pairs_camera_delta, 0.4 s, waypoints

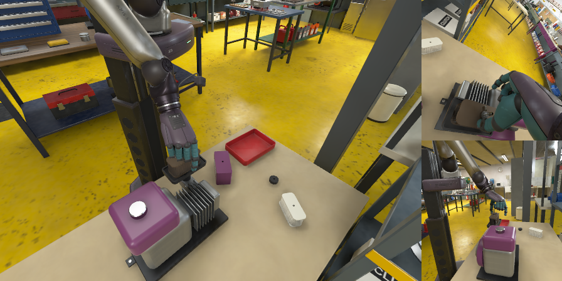R -66 46 573, -2 74 67, 48 59 -65, 50, tips 17 3 125, 15 91 125, 7 44 74, -10 40 66, -22 39 60. Base. Camera 674, 1 -75 -67

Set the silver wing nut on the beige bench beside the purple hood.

position x=-9 y=+1 z=-2 rotation rx=+0.0 ry=-11.3 rz=-10.8 grip=-1 thumb thumb_x=-1 thumb_y=+0 thumb_z=+0 index index_x=+0 index_y=+0 index_z=+0 middle middle_x=+0 middle_y=+0 middle_z=+0 ring ring_x=+0 ring_y=-1 ring_z=-1 little little_x=+0 little_y=+0 little_z=+0 | base forward=+0 left=+0 turn_left=+0.0
